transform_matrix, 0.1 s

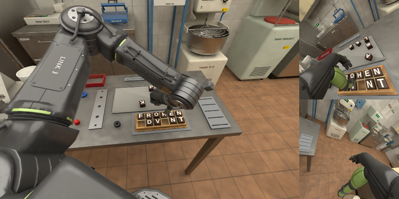R 391 -413 348, 0 0 -100, 100 0 0, 96, tips 15 -12 123, 21 106 124, 4 106 125, -13 107 122, -28 104 102. L 421 134 88, 4 6 -100, -64 -76 -7, 37, tips 15 -21 124, 24 -73 125, 6 -73 126, -10 -40 66, -21 -39 59. Base. Head 27 47. Camera 93 34 490, 61 31 -73, 45 -89 0
right matrix: 0.001 1.000 -0.002 0.391 1.000 -0.001 0.003 -0.413 0.003 -0.002 -1.000 0.348; gripper: 0.096; thumb: 0.015 -0.012 0.123; index: 0.021 0.106 0.124; middle: 0.004 0.106 0.125; ring: -0.013 0.107 0.122; little: -0.028 0.104 0.102
left matrix: 0.766 -0.641 0.043 0.421 -0.643 -0.764 0.058 0.134 -0.004 -0.073 -0.997 0.088; gripper: 0.037; thumb: 0.015 -0.021 0.124; index: 0.024 -0.073 0.125; middle: 0.006 -0.073 0.126; ring: -0.010 -0.040 0.066; little: -0.021 -0.039 0.059
base: 0.000 0.000 0.000
head: 0.463 0.812

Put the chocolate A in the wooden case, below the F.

right matrix: 0.000 1.000 -0.003 0.391 1.000 0.000 0.003 -0.413 0.003 -0.003 -1.000 0.348
left matrix: 0.923 -0.384 0.019 0.463 -0.384 -0.922 0.040 0.129 0.003 -0.044 -0.999 0.090; index: 0.024 -0.072 0.125
